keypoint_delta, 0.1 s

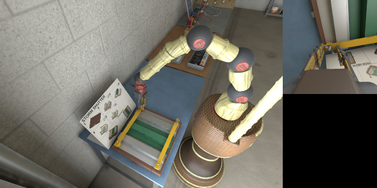R -23 928 709, 1 100 0, -60 1 -80, 48. Base. Camera 1834, -2 75 66, 100 3 0

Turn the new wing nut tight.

R500500500471500473527499527 B500500500
